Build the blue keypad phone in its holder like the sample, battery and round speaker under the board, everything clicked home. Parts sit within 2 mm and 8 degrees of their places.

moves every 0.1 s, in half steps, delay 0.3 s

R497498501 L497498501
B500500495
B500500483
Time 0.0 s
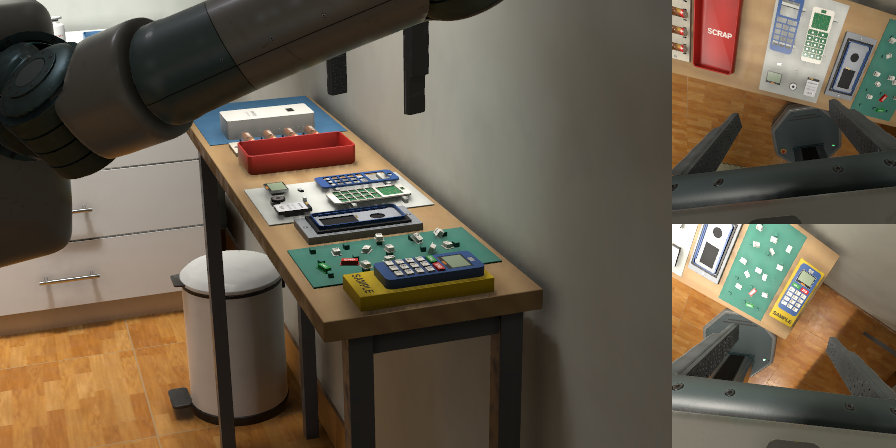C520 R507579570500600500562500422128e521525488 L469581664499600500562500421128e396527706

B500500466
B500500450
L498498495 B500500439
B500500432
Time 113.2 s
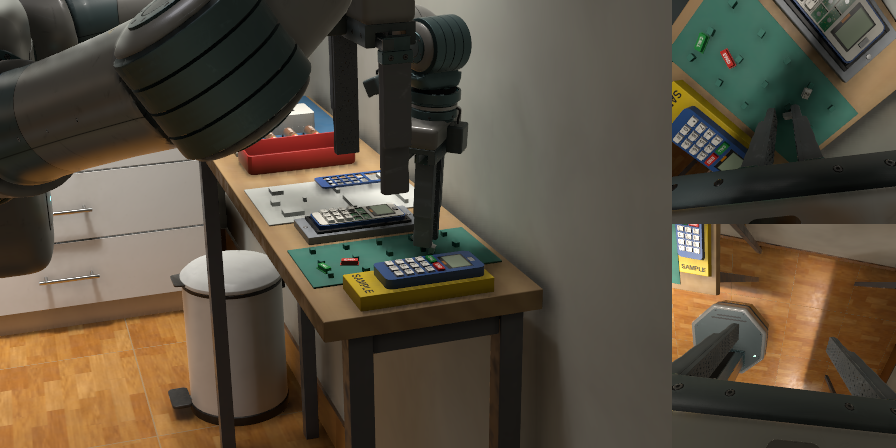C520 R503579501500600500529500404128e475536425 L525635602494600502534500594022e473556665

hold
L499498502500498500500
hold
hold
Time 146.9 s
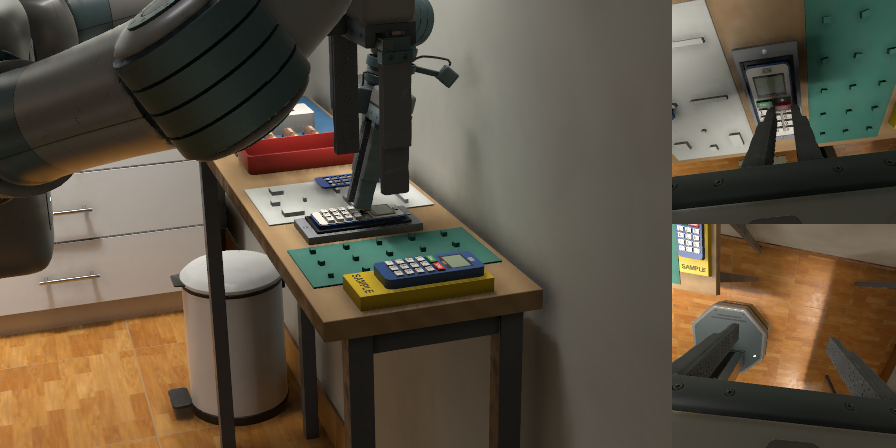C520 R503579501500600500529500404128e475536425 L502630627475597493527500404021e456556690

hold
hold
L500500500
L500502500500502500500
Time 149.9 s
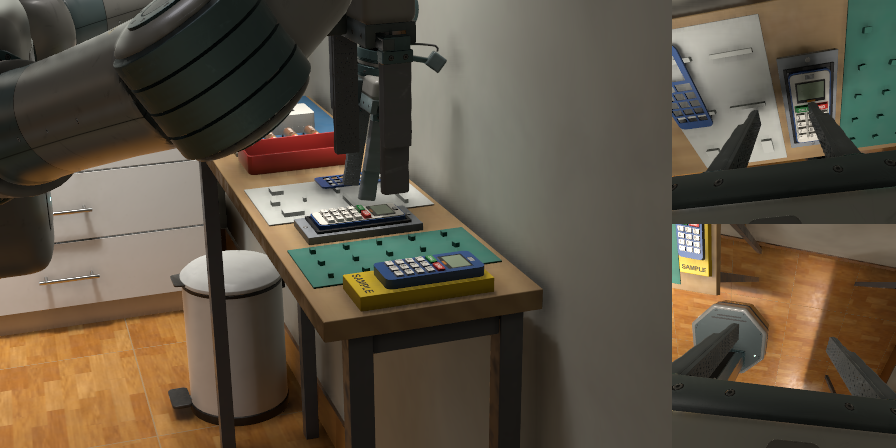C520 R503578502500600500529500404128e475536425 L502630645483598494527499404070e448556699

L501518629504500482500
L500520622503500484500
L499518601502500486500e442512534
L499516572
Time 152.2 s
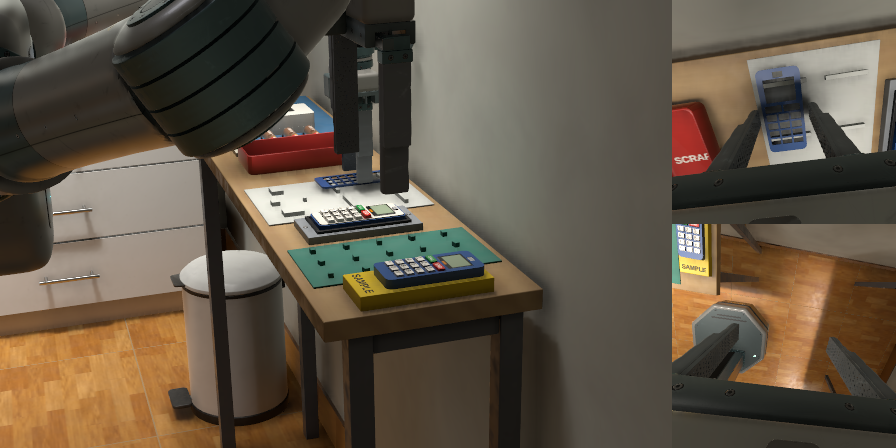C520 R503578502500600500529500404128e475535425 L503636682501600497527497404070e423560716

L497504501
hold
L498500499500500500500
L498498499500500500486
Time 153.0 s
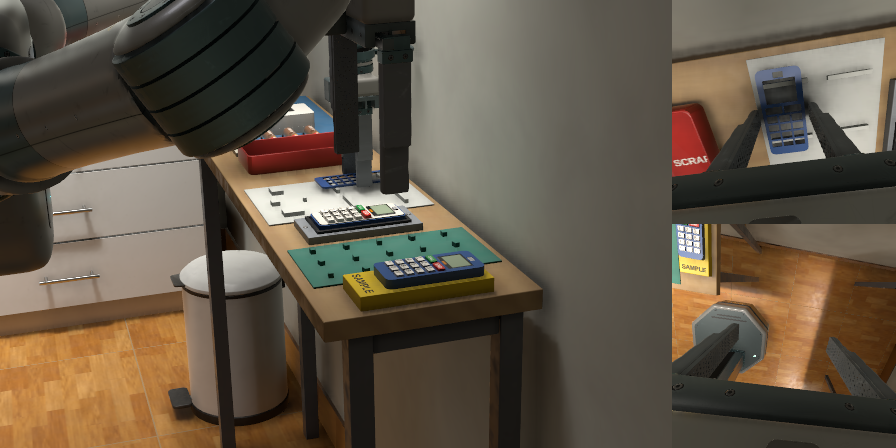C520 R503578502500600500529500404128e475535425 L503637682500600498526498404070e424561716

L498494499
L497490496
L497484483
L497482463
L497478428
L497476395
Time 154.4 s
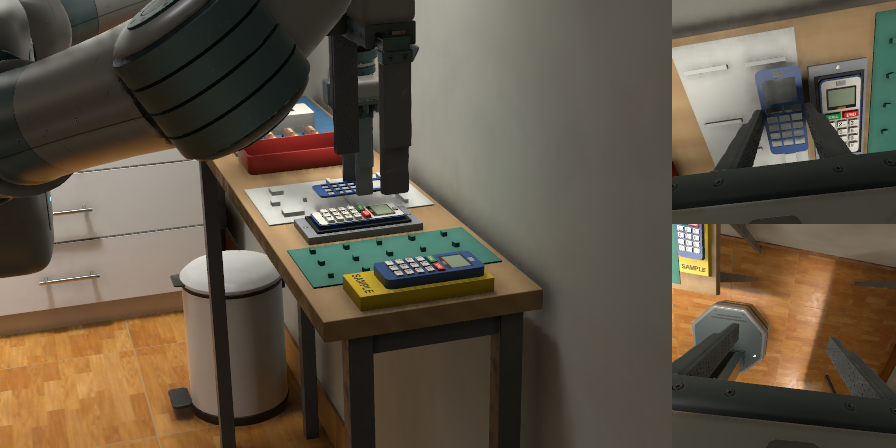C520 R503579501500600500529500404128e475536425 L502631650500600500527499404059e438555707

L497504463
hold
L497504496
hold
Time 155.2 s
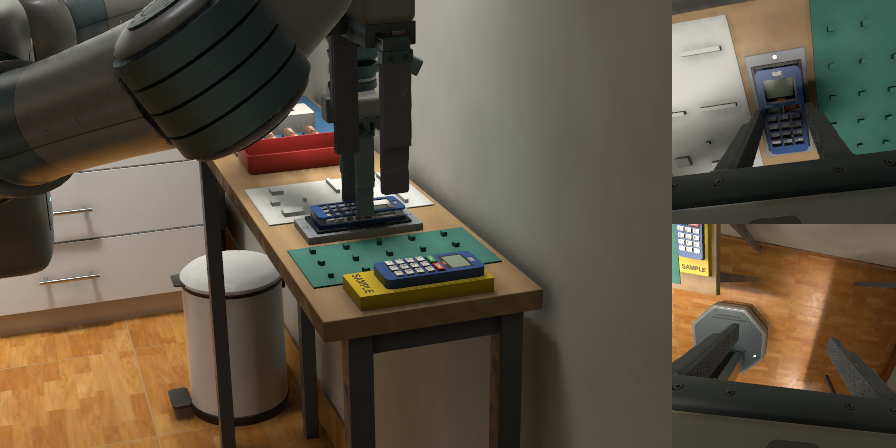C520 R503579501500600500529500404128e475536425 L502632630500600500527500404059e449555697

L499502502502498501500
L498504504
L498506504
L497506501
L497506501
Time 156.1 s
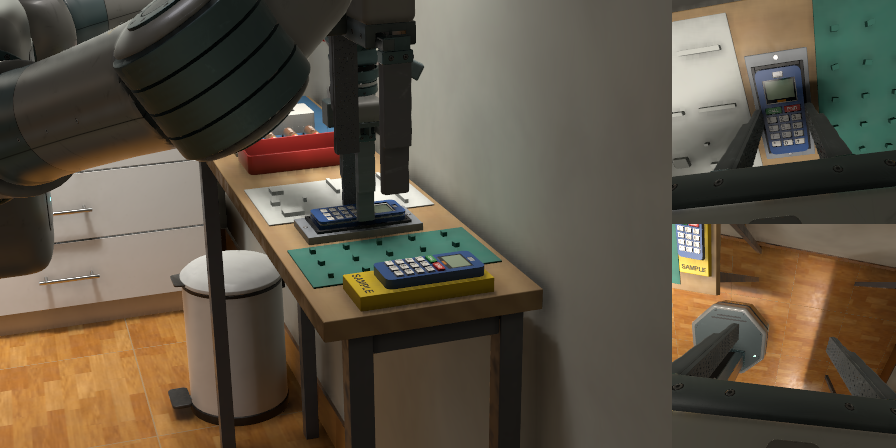C520 R503579501500600500529500404128e475536425 L502634631500600500527501404059e450556697

hold
L497498501500500500510
L497498501500500500505
L497496501
L497488501
L497482501e502488496
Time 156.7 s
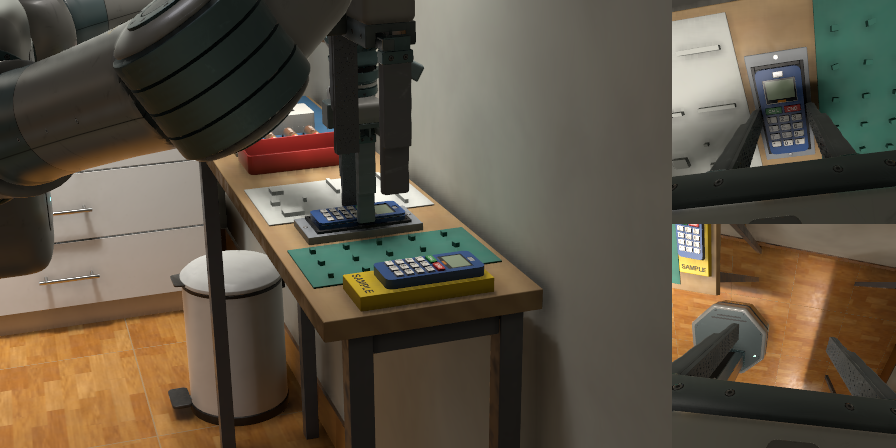C520 R503579501500600500529500404128e475536425 L502634631500600500527501404069e450556697

L497482501e502486496
hold
L498494499498500499500
hold
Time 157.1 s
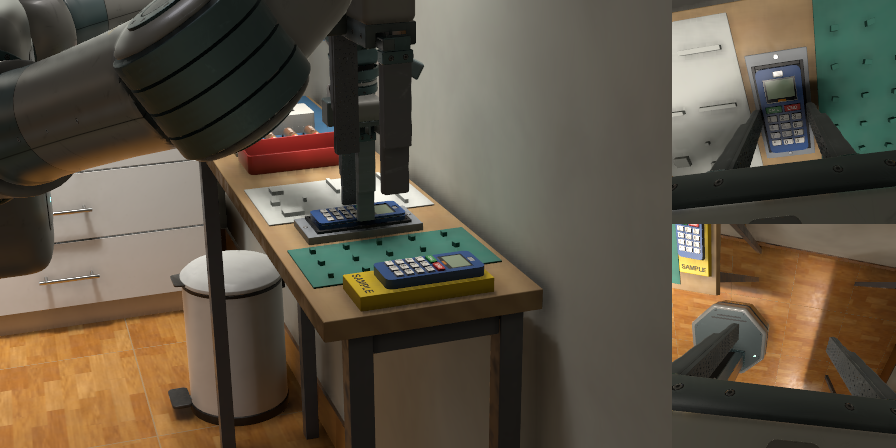C520 R503579501500600500529500404128e475536425 L502633631499600500527501404064e450556697

L497498501498500499489
hold
hold
hold
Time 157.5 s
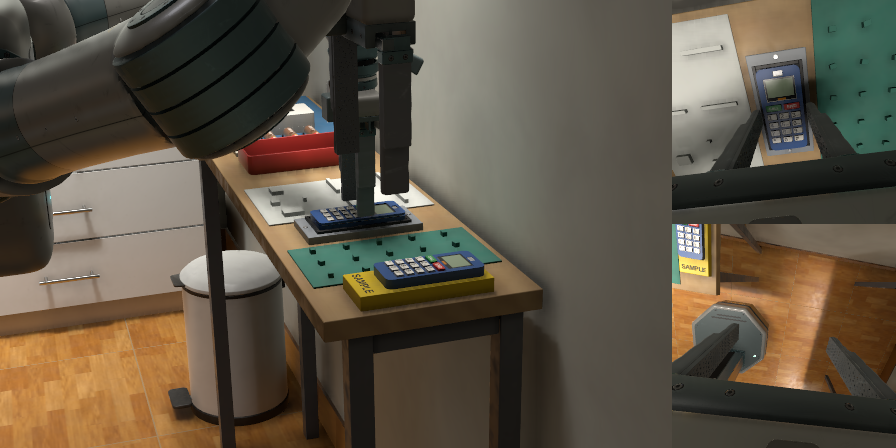C520 R503579501500600500529500404128e475536425 L502632631500600500527500404064e449554697

L499500502
L499506502
L499512502
L497516501
L497518501
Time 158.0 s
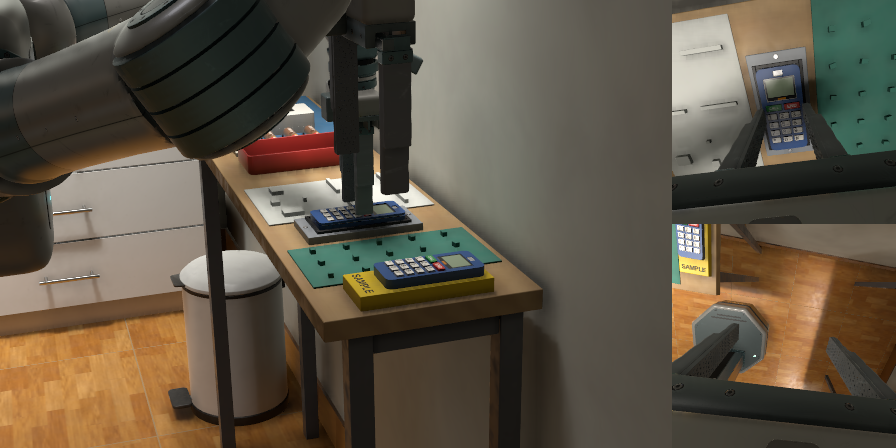C520 R503579501500600500529500404128e475536425 L502632631500600500527500404053e449554697

L497518501
L497524501
L497528501500500500500
L497532501
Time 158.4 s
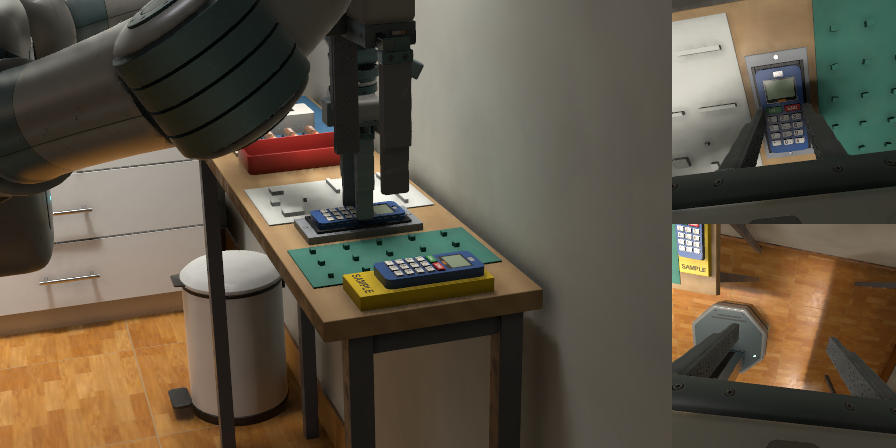C520 R503579501500600500529500404128e475536425 L502633631500600500527500404053e449555697

L497532501
hold
hold
L497516501
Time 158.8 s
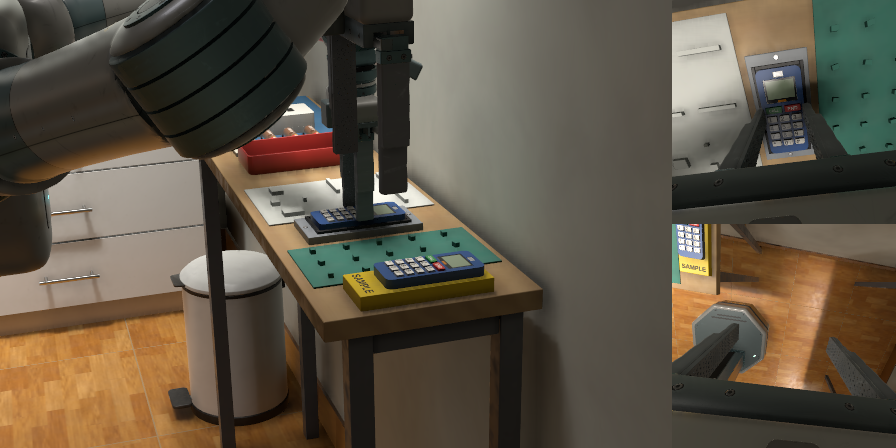C520 R502578501500600500529500404128e475536425 L502634631501600500527500404053e450556697

L497500501
L496488500
L496474500500500500517
L489460499
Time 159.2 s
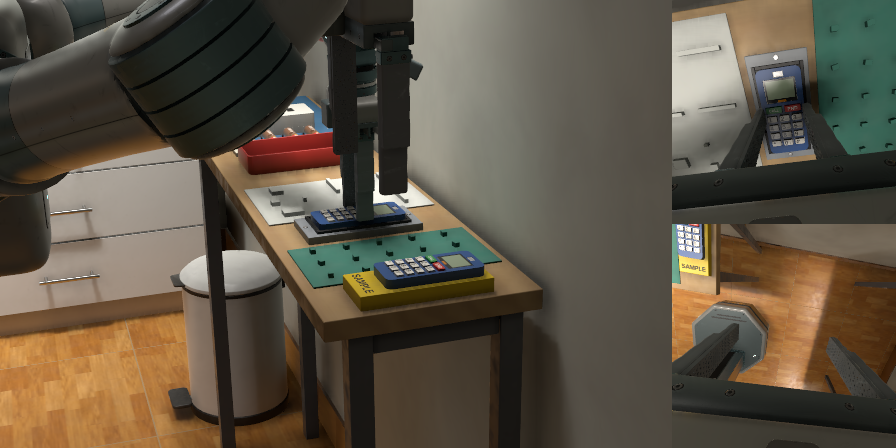C520 R503579501500600500529500404128e475536425 L502634631500600500527500404053e450556697

L480444495
L464418492e485450504
L451392488e478436505
L445378485e473426505
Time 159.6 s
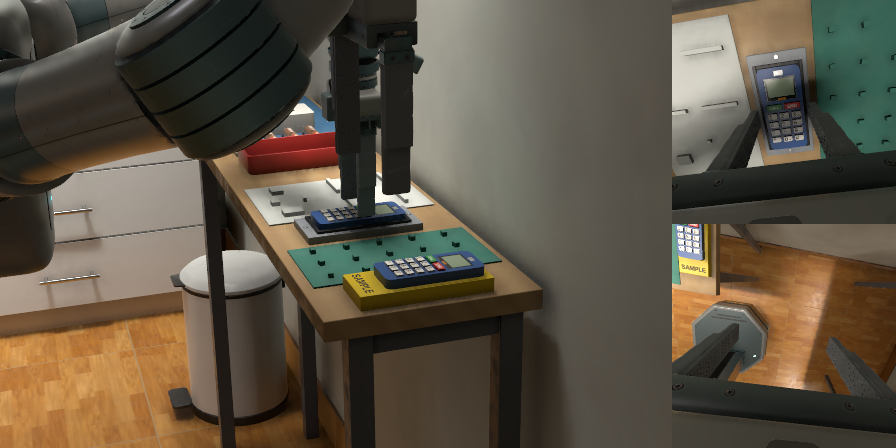C520 R503579501500600500529500404128e475536425 L502630631500600500527500404070e449555697

L445380485
L454404489
L468434494
L481464498
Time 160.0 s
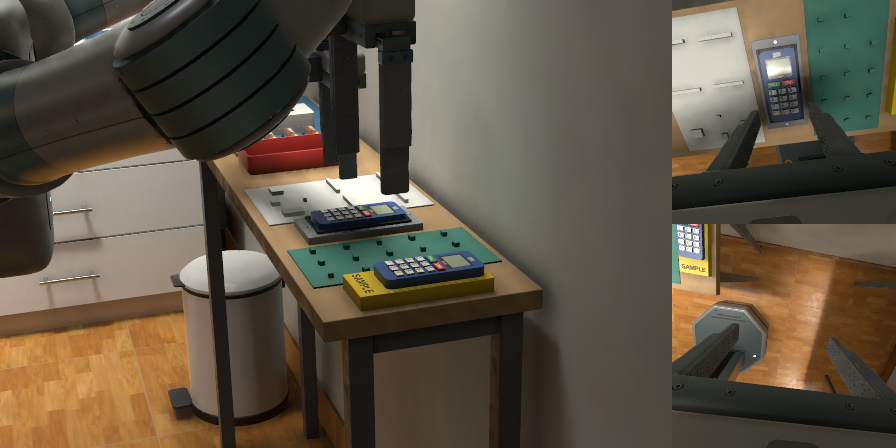C520 R503579501500600500529500404128e475536425 L495614629500600500527500404070e446546698

hold
hold
L496496500
hold
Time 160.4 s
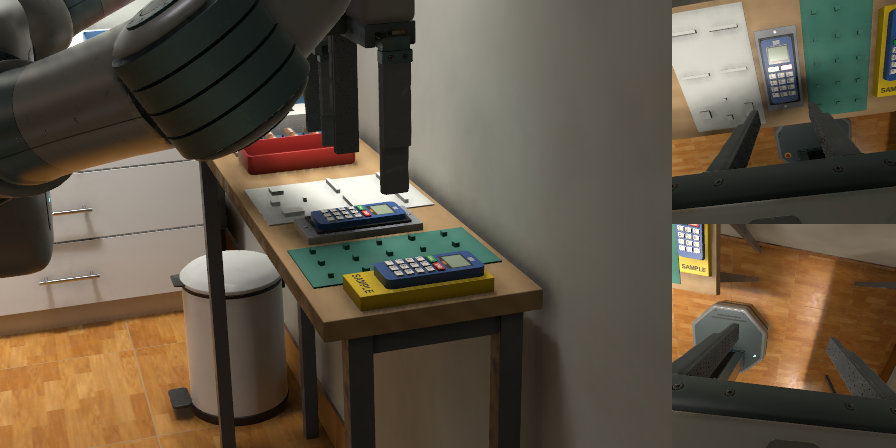C520 R503578501500600500529500404128e475536425 L490604627500600500527500404070e443539698

hold
hold
hold
hold
L496500503
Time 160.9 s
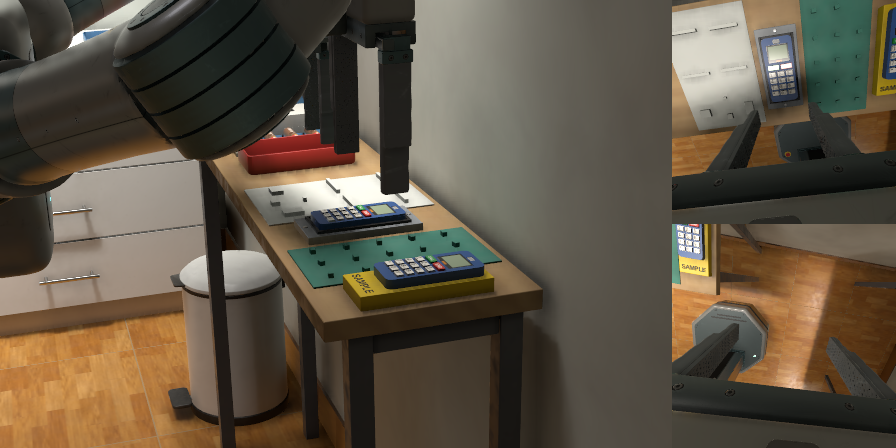C520 R503579501500600500529500404128e475536425 L490604627500600500527500404070e443538698

hold
hold
hold
hold
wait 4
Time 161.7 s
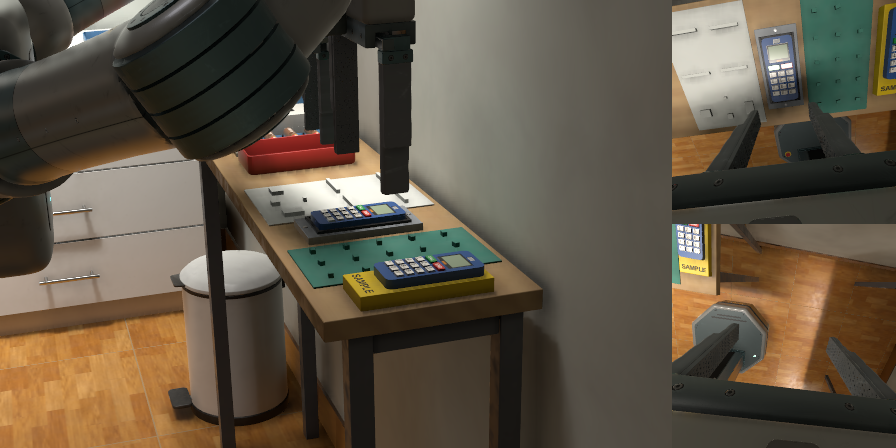C520 R503579501500600500529500404128e475536425 L490604627500600500527500404070e443538699

hold
hold
hold
hold
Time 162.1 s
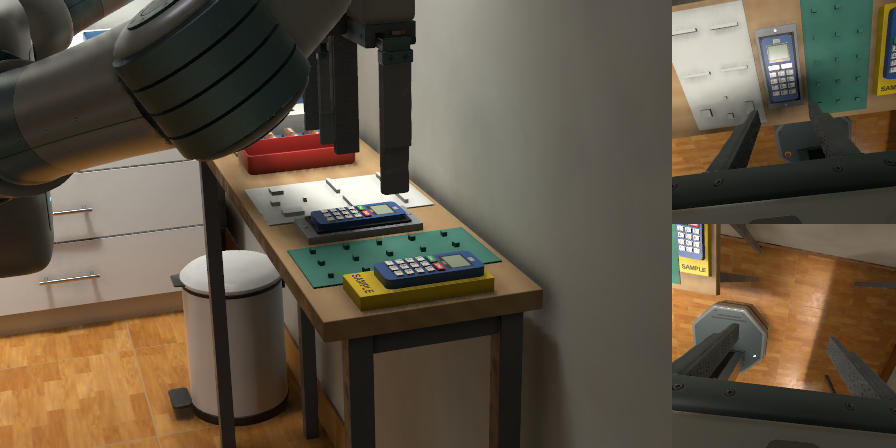C520 R503579501500600500529500404128e475536425 L490604627500600500527500404070e443538699

done
